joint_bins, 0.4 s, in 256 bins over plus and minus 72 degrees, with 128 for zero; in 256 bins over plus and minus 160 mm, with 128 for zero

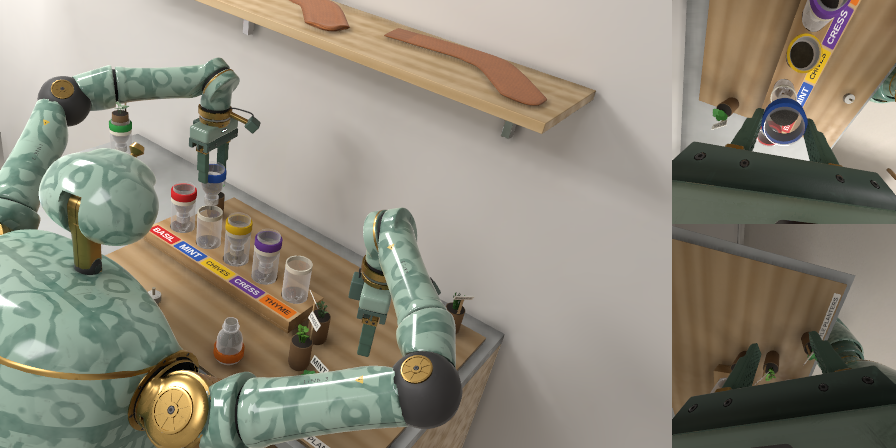R joints 150 57 -116 110 -103 117 73, 462 -296 181, 0 0 -100, -90 -44 0, 68. L joints 145 27 -122 69 -91 114 -85, 592 223 230, 1 -1 -100, -99 -17 -1, 55. Torso joints 207. Base. Camera -328 -684 929, 72 45 -52, 60 -79 15

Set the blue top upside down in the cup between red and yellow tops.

128 128 128 128 128 128 128 158 118 135 131 142 126 113 143 121 128 128 128 128
